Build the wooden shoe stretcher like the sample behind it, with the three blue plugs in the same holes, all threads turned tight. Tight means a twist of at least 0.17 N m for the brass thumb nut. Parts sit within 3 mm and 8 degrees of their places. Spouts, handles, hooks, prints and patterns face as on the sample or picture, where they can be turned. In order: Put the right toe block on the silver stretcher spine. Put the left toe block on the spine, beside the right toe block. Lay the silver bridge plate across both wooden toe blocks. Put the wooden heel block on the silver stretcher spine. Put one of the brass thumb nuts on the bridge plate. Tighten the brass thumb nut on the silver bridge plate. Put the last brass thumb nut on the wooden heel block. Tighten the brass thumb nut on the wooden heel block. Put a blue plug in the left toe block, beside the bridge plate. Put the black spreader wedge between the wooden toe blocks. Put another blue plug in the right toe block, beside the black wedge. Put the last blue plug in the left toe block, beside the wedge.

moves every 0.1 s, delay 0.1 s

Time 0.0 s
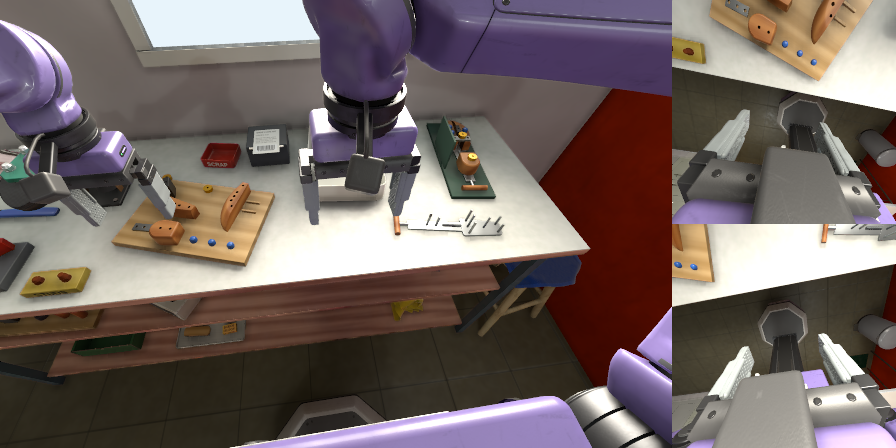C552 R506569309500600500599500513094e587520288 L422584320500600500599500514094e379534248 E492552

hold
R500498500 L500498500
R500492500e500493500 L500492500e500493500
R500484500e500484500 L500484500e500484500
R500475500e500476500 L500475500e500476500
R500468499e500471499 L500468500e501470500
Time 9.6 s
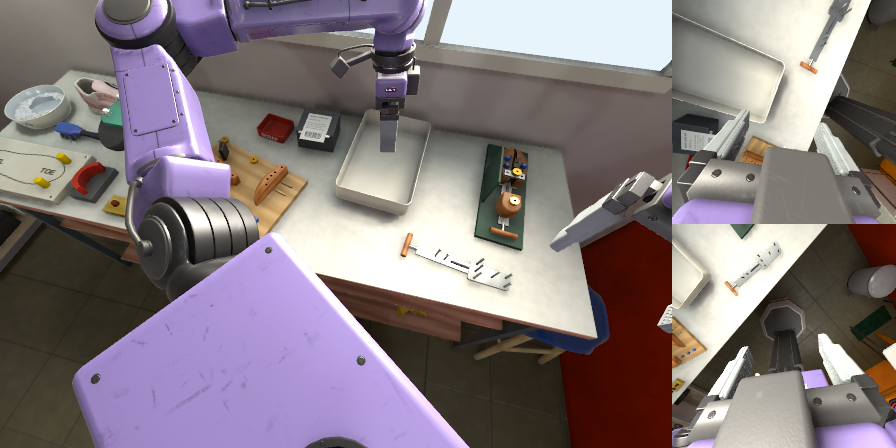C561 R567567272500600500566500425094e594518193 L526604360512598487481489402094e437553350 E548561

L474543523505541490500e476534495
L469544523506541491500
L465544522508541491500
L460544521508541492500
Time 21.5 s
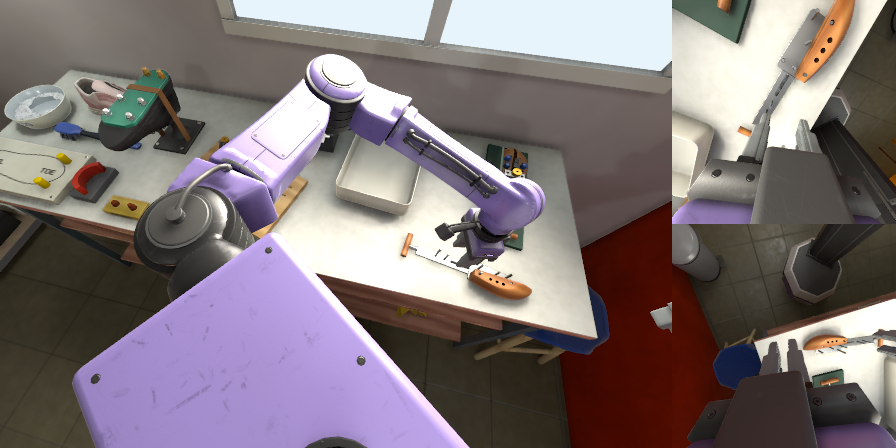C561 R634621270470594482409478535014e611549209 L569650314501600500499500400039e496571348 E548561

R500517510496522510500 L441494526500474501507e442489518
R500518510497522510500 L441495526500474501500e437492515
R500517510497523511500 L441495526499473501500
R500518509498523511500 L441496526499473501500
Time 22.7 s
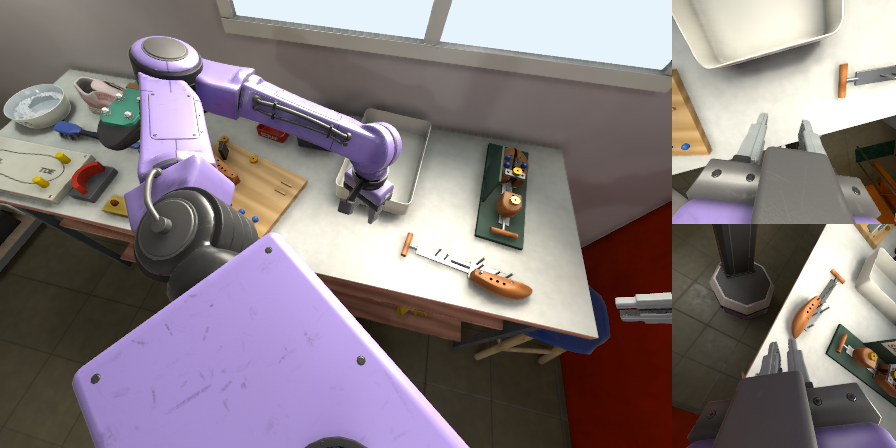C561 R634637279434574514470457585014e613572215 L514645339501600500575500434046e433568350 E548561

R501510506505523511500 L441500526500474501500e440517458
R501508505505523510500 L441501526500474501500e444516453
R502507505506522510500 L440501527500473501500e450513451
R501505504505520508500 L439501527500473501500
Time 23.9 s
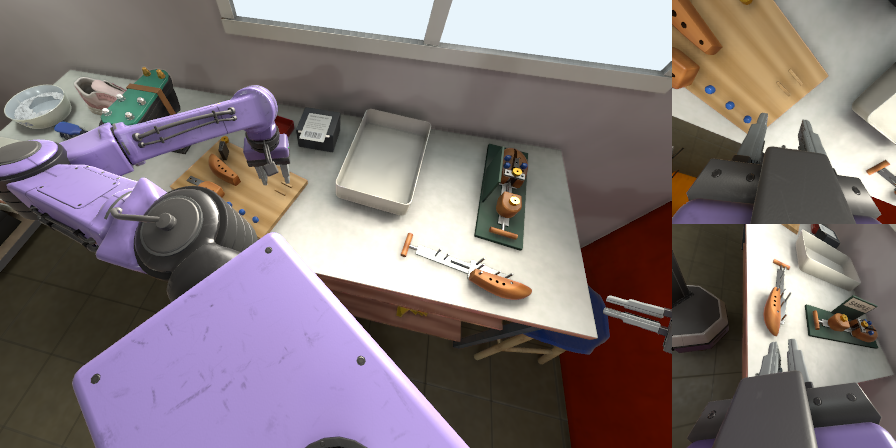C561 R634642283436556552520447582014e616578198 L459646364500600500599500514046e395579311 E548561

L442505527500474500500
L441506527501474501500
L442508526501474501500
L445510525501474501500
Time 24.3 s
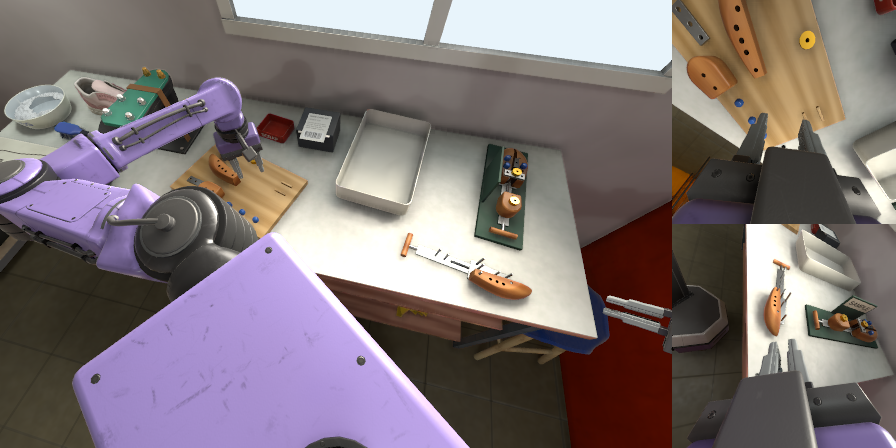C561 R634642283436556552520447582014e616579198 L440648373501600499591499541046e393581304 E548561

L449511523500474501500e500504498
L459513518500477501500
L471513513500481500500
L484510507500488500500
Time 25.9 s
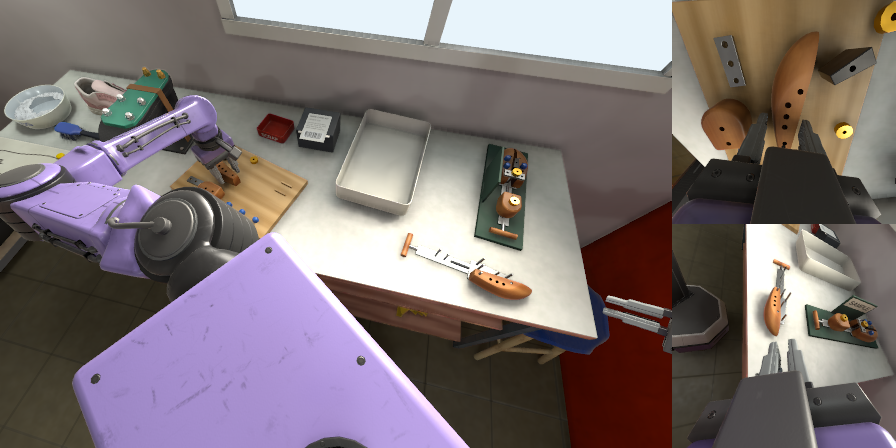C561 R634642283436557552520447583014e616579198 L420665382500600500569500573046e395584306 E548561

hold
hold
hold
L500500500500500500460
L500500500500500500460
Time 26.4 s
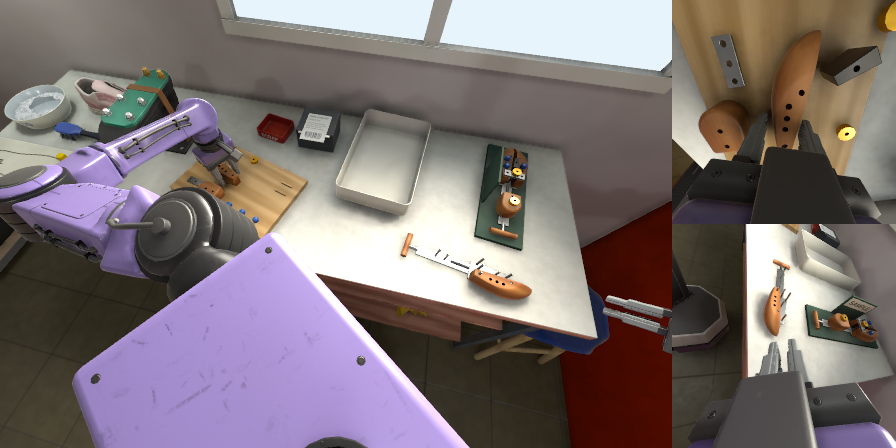C561 R634642283436557552520447582014e616579198 L420666382500600500569500573046e395585306 E548561

L500500500500500500460
hold
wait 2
L500495500
L500489500
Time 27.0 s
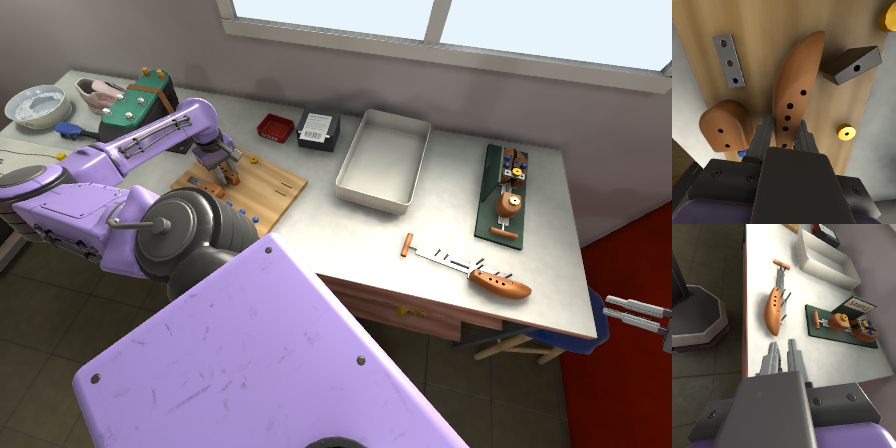C561 R634642283436556552520447582014e616579199 L420666382500600500569500573032e395585306 E548561

L500482500
L501477499
L508471497500504500500
L519468493500510500500e497494494
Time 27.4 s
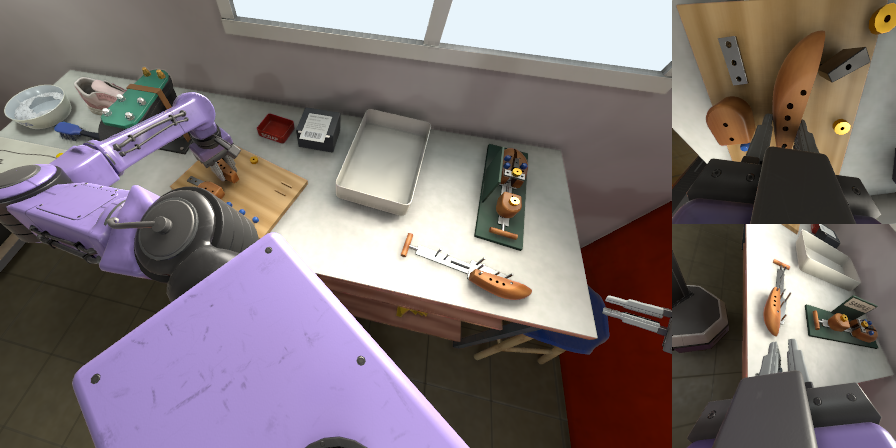C561 R634642283436557552520447583014e616579198 L420662382500600500569499573032e394583305 E548561

L532468488500516500500e498495496
L543472483499521500500e499494500
L550477480499524501500e500496503
L554482479500525500500e502495508
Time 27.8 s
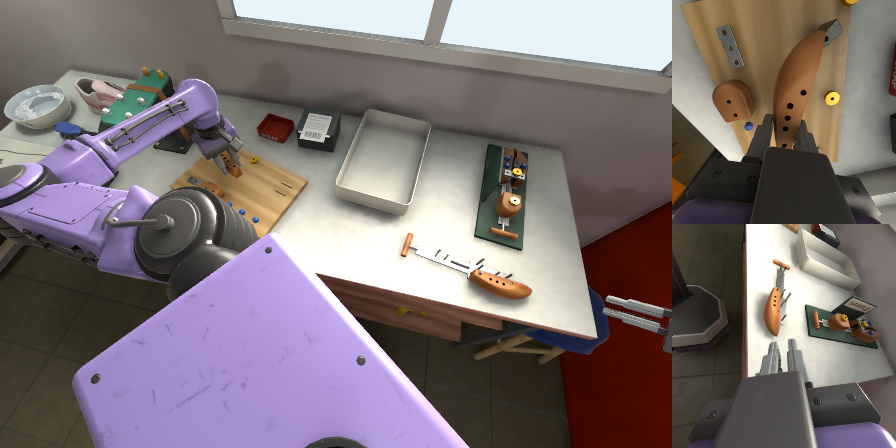C561 R634642283436557552520447583014e616579198 L428652379500600500578499562032e393581304 E548561

L556486479500526500500e503496512
L557488479500526500500e505495517
L557490478500526500500e507497520
L557491478500525500500
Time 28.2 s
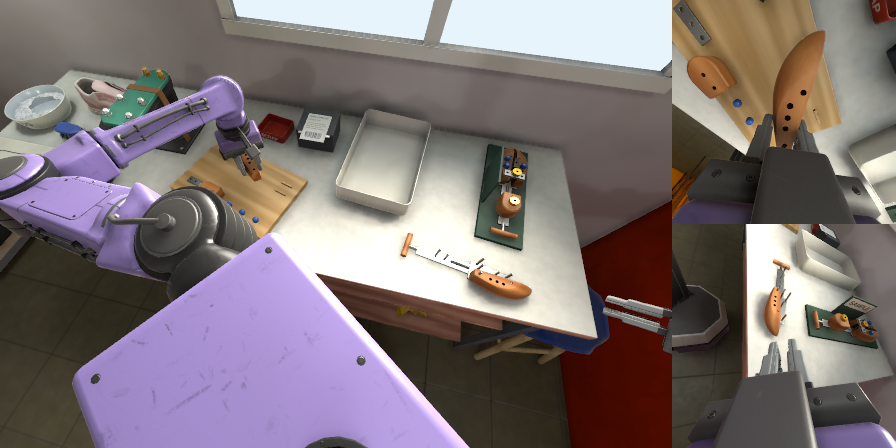C561 R634642283436557552520447583014e616579198 L445647372500600500592500538032e394580307 E548561

L557492478500525500500
L557493478499525499500
L557494477499526499500
L557494477499526499500
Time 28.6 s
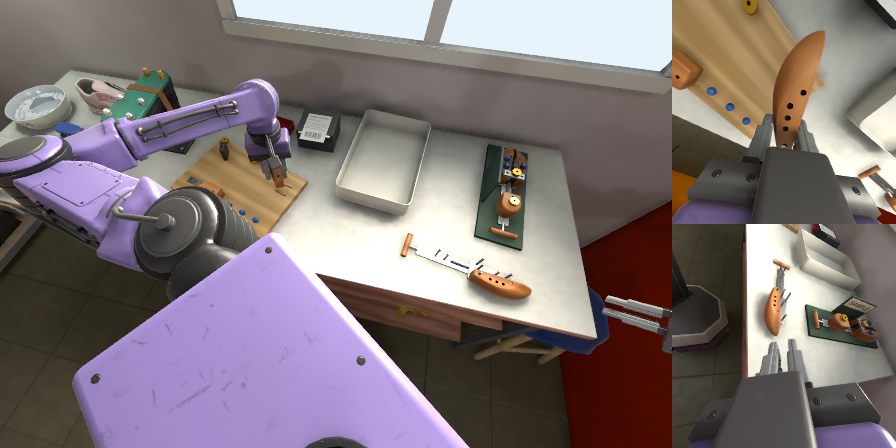C561 R634642283436557552520447582014e616579199 L463644366500600500599500511032e397579315 E548561

L558495477500526500500
L558495478500525500500
L558496478500526500500
L557496478500526499500
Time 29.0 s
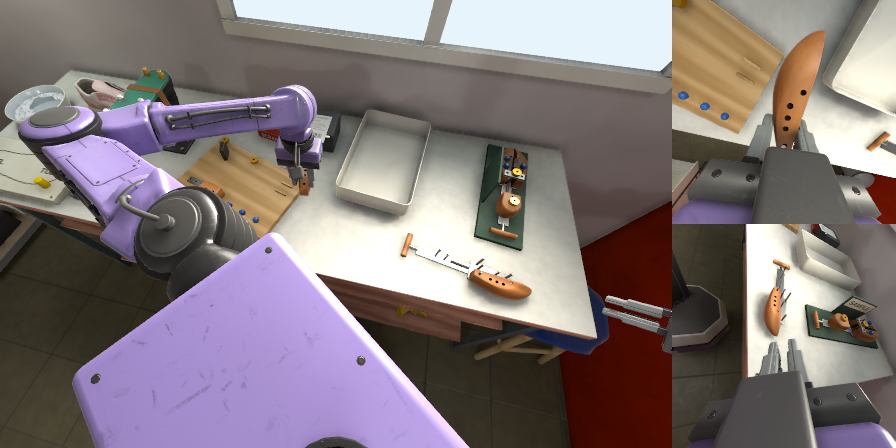C561 R634642283436557552520447583014e616579199 L482643358500600500599500483032e405576328 E548561

L557497478500526499500
L557497477500525499500
L557498478500525500500
L558499478500525500500
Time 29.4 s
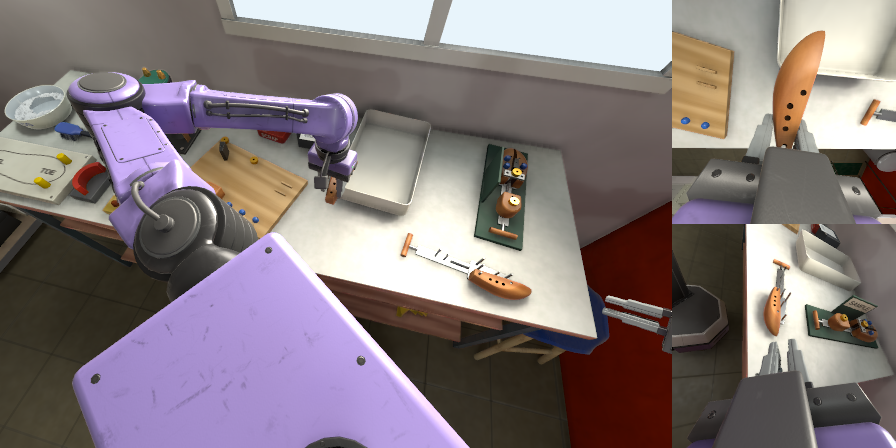C561 R634642283436557552520447583014e616579198 L500642352500600500590500456032e418572341 E548561

L558499478500526499500
L558499477500525499500
L558500477500525499500
L558500478500525499500e565493515
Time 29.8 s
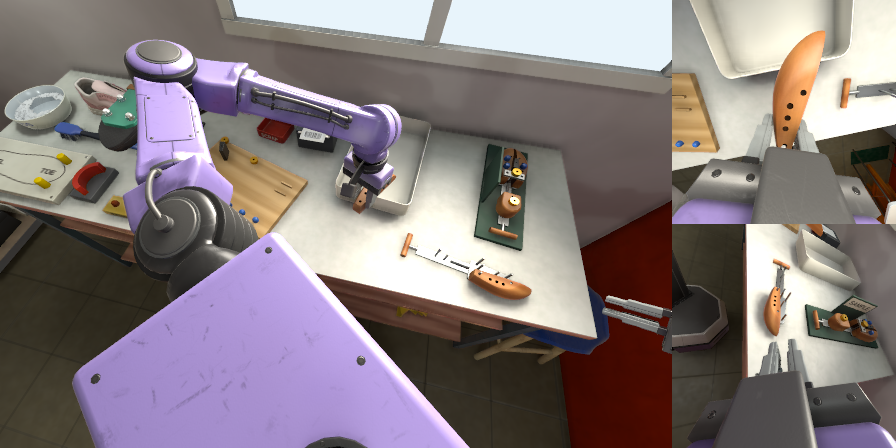C561 R634643283436557552520447583014e616579198 L518642345499600500574500433032e437568352 E548561

L558501478500526499500e563497511
L558501478500526499500e563500506
L558501478500526499500e562501502
L558503478500525499500e563502497
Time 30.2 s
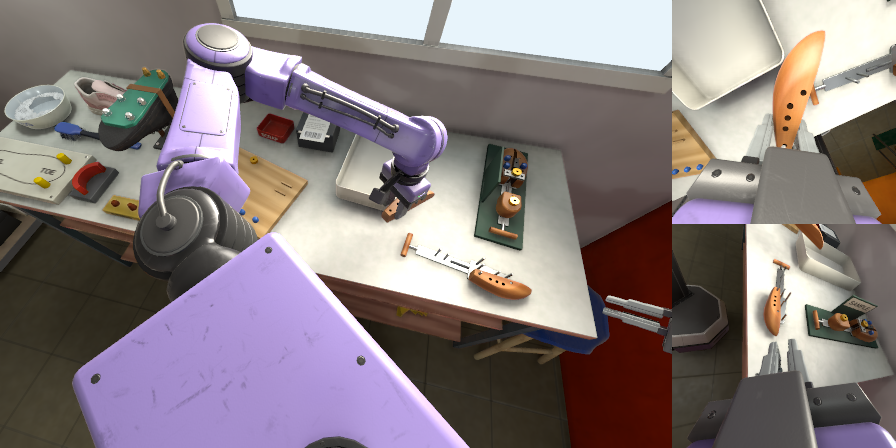C561 R634643283436557552520447582014e616579199 L536642338499600500552501415032e458566356 E548561

L558503478500525499500e562506493
L558504478500525499500
L558504478500526499500
L558505478500526499500
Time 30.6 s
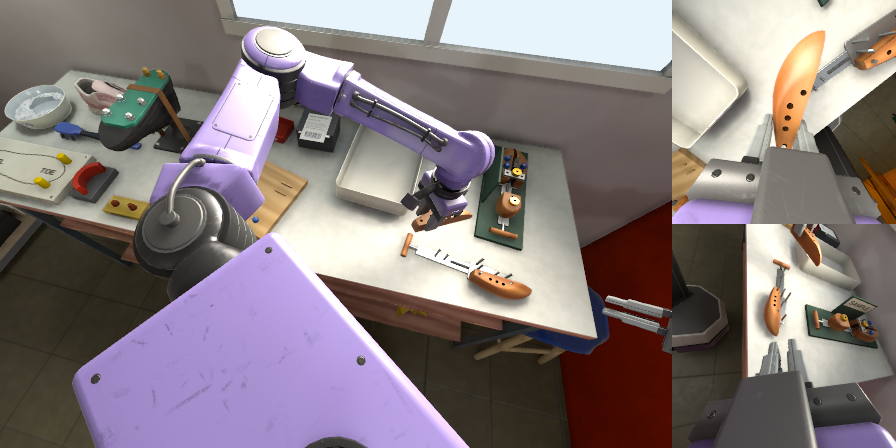C561 R634642283436557552520447583014e616579198 L555643331499600500527501404032e478567355 E548561

L558506478500526499500e554513479
L558507479500525499500e552517475
L558509479500525499500e551519471
L557511479500525499500e549521467
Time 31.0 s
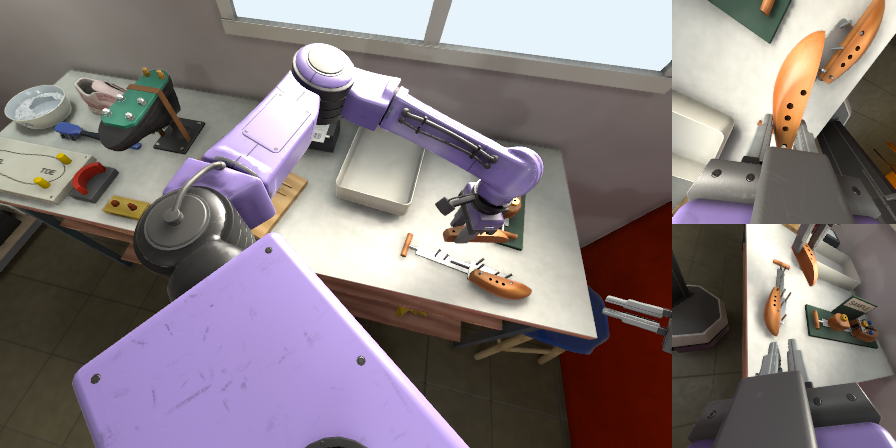C561 R634642283436557552520447583014e616578198 L573645323499600500498500400032e496570348 E548561

L553514480500526499500
L548517482500525499500
L536518487500522499500
L525518492500518499500
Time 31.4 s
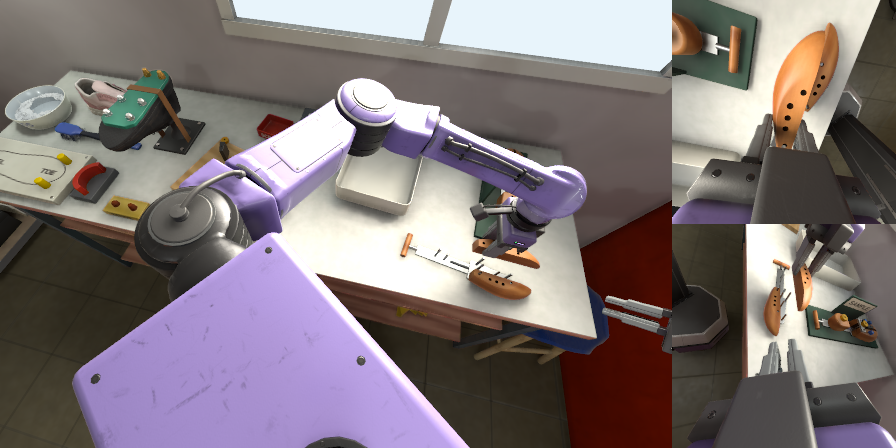C561 R634643283436557552520447582014e616579199 L590649317499600500471500404032e511576337 E548561

L513513497500512499500
hold
hold
hold
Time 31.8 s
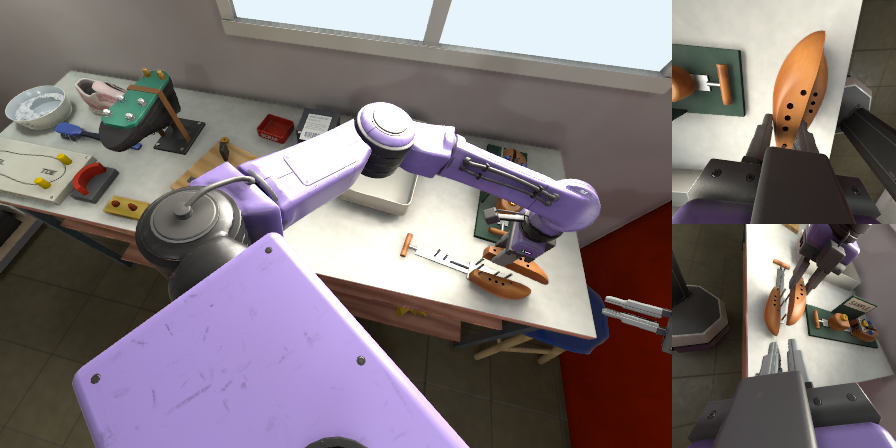C561 R634643283436556552520447582014e616579199 L596654314500600500456500410032e516580331 E548561

hold
L500506501500498500500
L499511501500497500500
L499513501500497500500
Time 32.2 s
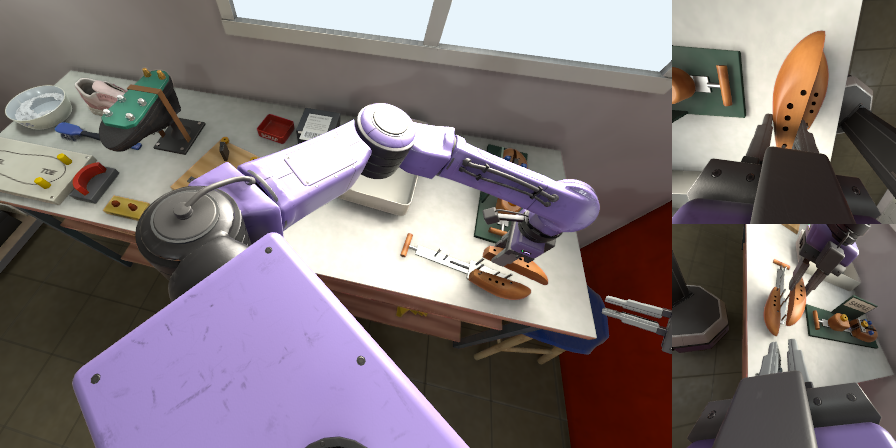C561 R634643283436556552520447582014e616579199 L596654315500600500455500411032e516580331 E548561

L499511501
L500508501
L500506500
L500505500
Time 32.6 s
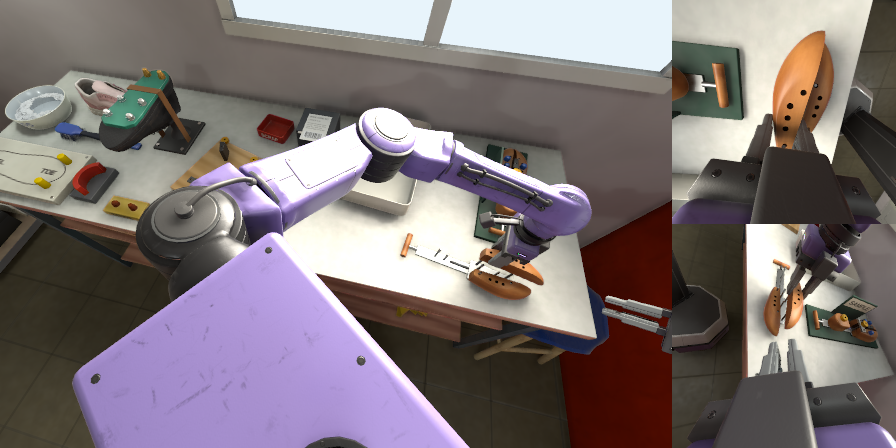C561 R634643283436557552520447583014e616579199 L596658315500600500458500409032e517582330 E548561

L500505500
Le499505500
hold
hold
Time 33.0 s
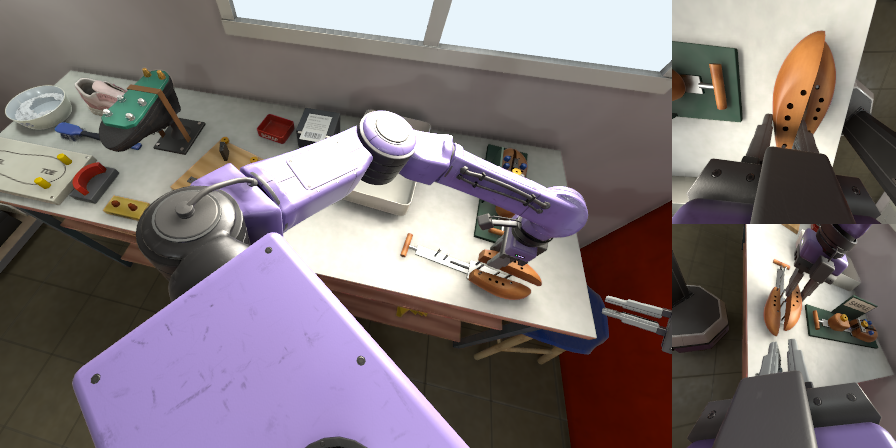C561 R634643283436556552520447582014e616579199 L596660315500600500458500409032e517583330 E548561

hold
hold
L499507500
L500515500
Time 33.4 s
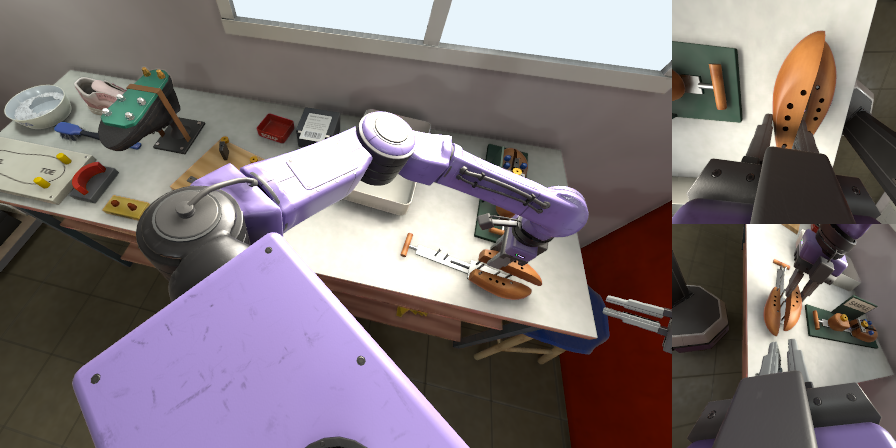C561 R634642283436556552520447582014e616579198 L596660315500600500458500409032e517583330 E548561

L500522500
L500524500
L500521500
L500516501
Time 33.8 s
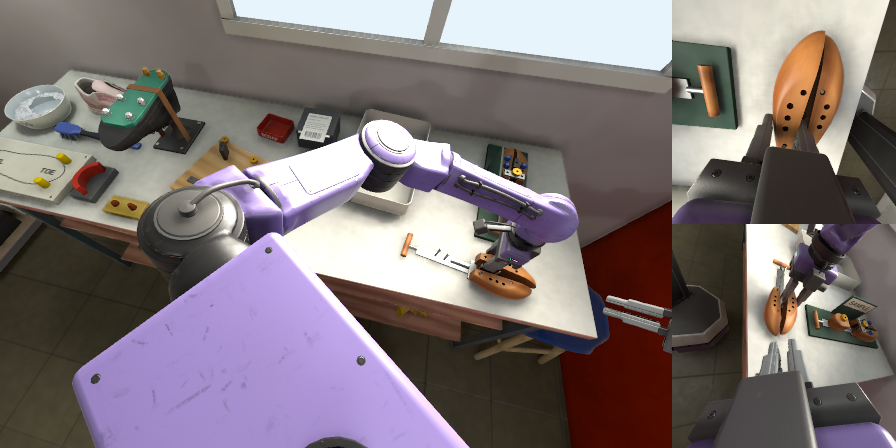C561 R634642283436557552520447582014e616579198 L596666315500600500458500409032e517586329 E548561

L500510501
hold
hold
hold
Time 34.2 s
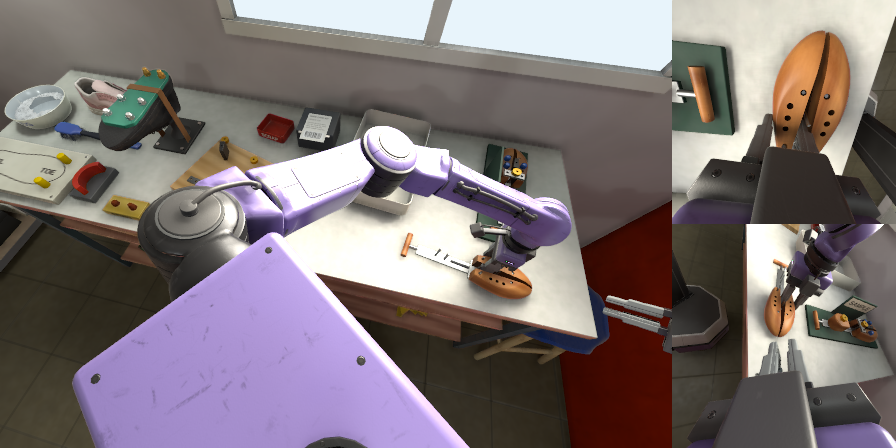C561 R634642283436557552520447582014e616579199 L597669315500600500458500409032e518588328 E548561

L500502500500500500510
L500502500500500500507
hold
hold
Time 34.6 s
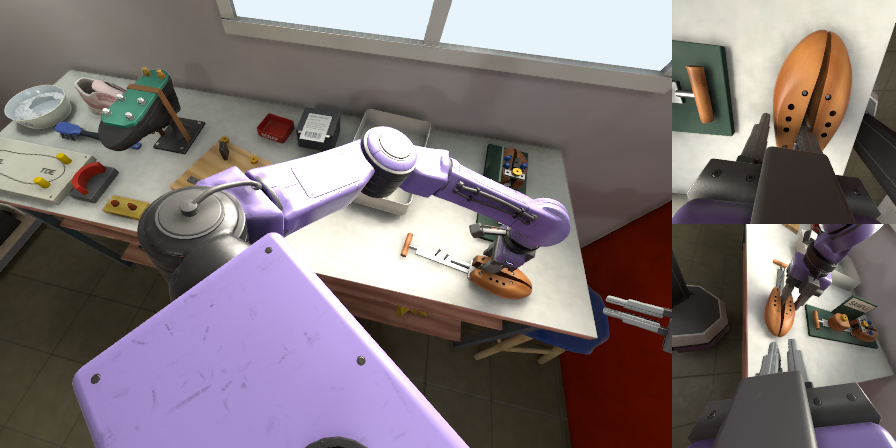C561 R634642283436556552520447583014e616579198 L596670315500600500458500409039e518588327 E548561

hold
hold
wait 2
L500491500e497500503
L499482500e496494507
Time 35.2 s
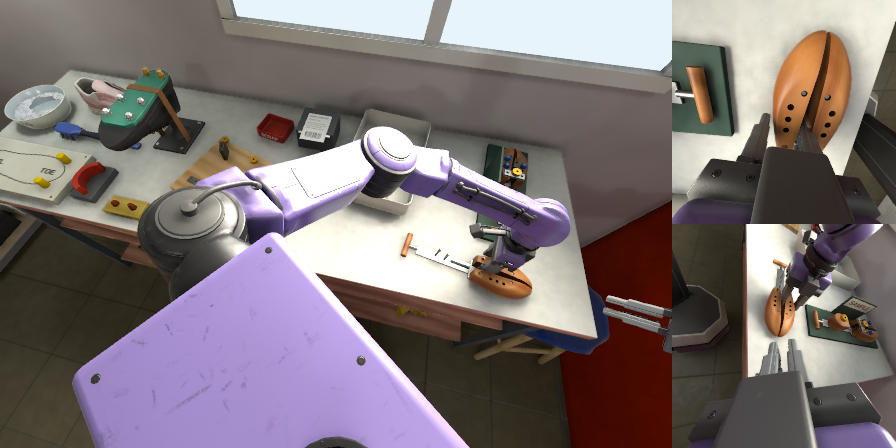C561 R634642283436556552520447582014e616579198 L596670315500600500458500409039e518588327 E548561

L499472500
L498466502500499500500
L488465504500495500500
L475466508500490500500
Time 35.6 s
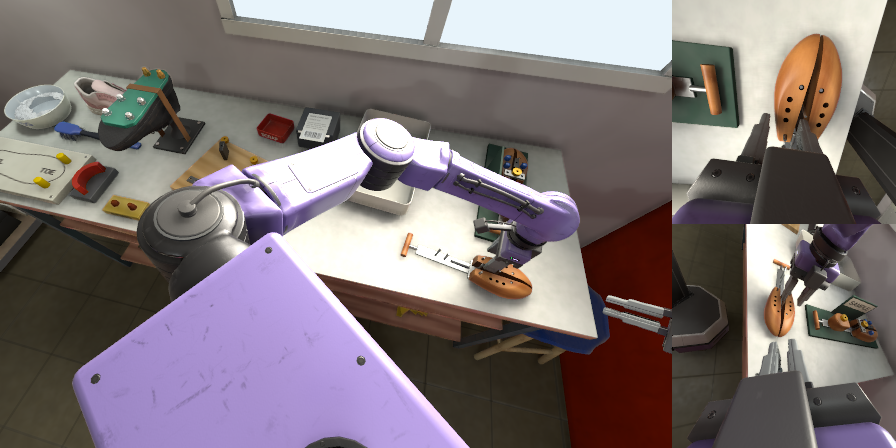C561 R634642283436556552520447582014e616578198 L596663315500600500458500409039e517585330 E548561

L460472513500483500500e466477537
L449478516500478500500e456481540
R499500501 L441484519499475500500
R499500501 L438487520499474501500
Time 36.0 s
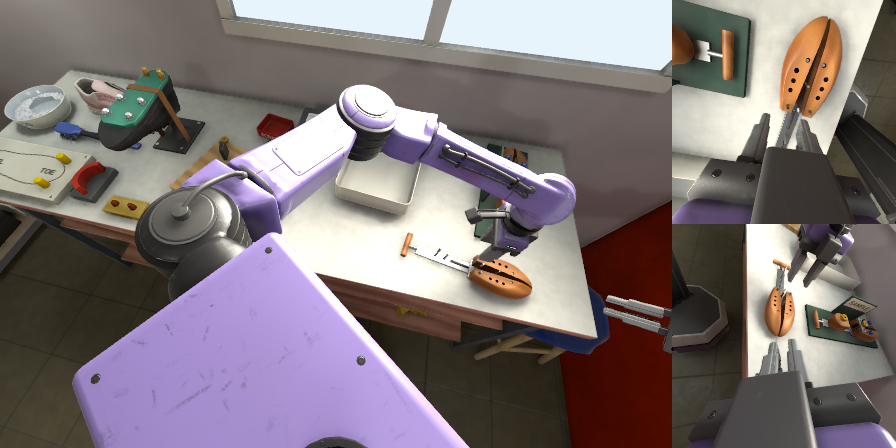C561 R634642283436556552520447582014e616579199 L586653318501600501472501404039e508577340 E548561

R500500500 L438490519499473501500
L438491519499473501500e445484526
L438493519500473501500e441487522
L437494519500473501496e440491518
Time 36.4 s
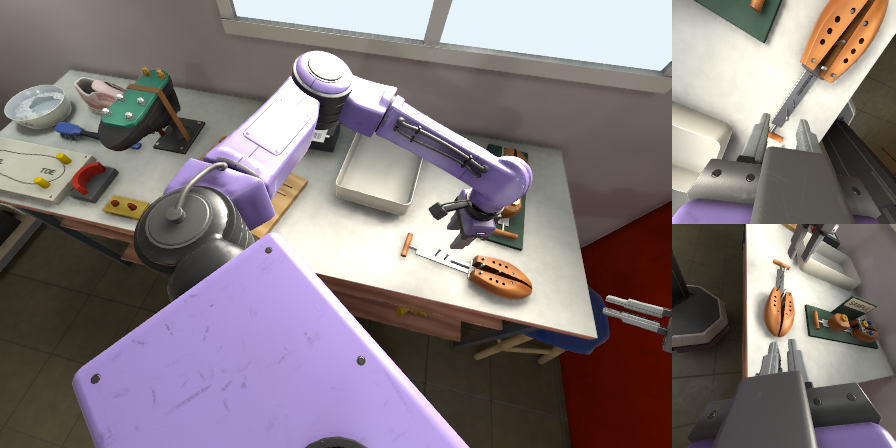C561 R634642283436556552520447582014e616579199 L568649324501600500500500400039e491571351 E548561

L437495519500473501500e438492514
L437496519499473501500e438494509
Re500499501 L437497520499473501500e434495504
L437497520499473501500e434498500
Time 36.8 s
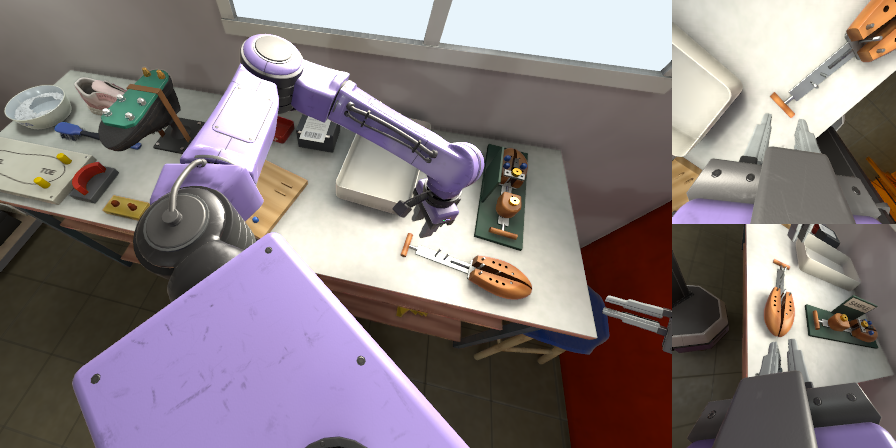C561 R634642283436556552520447582014e616579199 L548647331501600501529500404035e471568356 E548561

L437497520500473501500e433500495
L437498519500473501500
L437498519500473501500
L437499519500473501500
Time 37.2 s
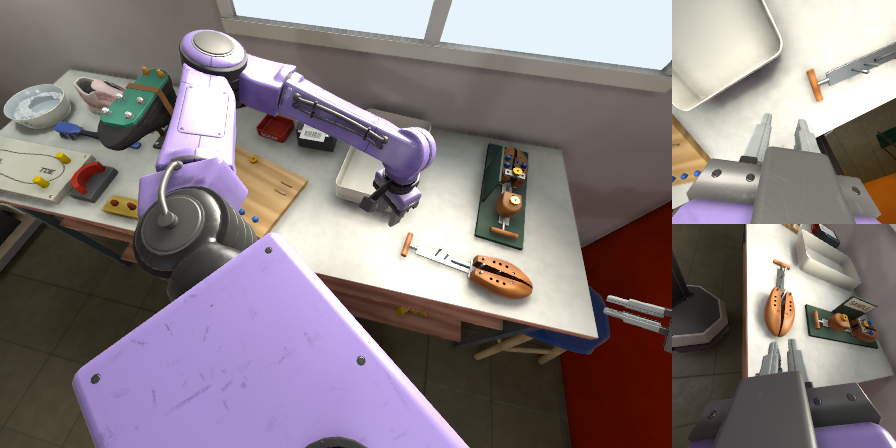C561 R634642283436556552520447583014e616578198 L529645337501600500555500417035e450567355 E548561

L437500519500473501500
L437500520500473501500
L438500520500473500500e435513460
L437500519500473500500e440511455
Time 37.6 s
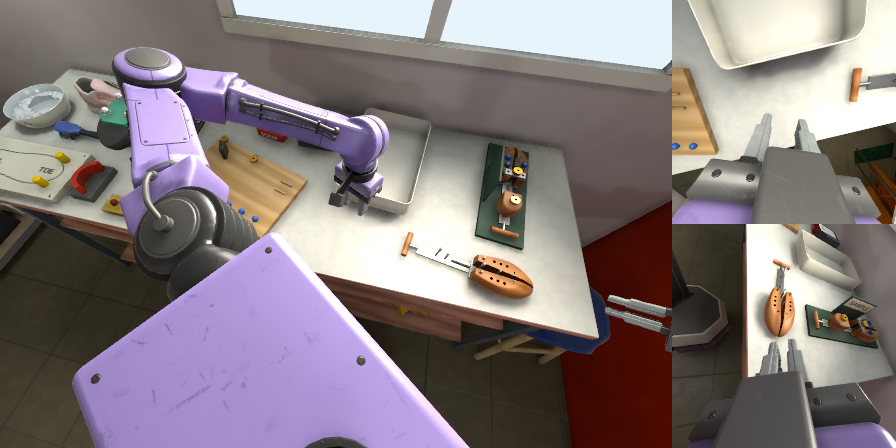C561 R634641283436556552520447582014e616578198 L509645343501600500577500436035e427570347 E548561

L437501520500473501500e443511450
L436501519500473501500e451509448
L437501520500473501500e456510446
L437501520500473501500
